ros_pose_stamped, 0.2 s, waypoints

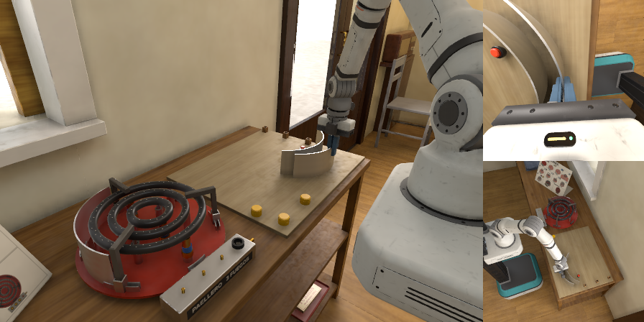R 402 -360 84, 0 0 -100, -100 5 0, 4. Base. Camera 96 593 535, 52 -72 -46, -81 -59 0
pose: {position: {x: 0.4017, y: -0.3595, z: 0.0836}, orientation: {x: -0.689, y: 0.725, z: -0.001, w: 0.000}}
gripper: {position: 0.0036}
base: {forward: 0.0000, left: 0.0000, turn_left: 0.000}

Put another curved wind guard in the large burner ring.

pose: {position: {x: 0.4018, y: -0.3595, z: 0.1043}, orientation: {x: -0.689, y: 0.725, z: -0.001, w: 0.001}}
gripper: {position: 0.0000}
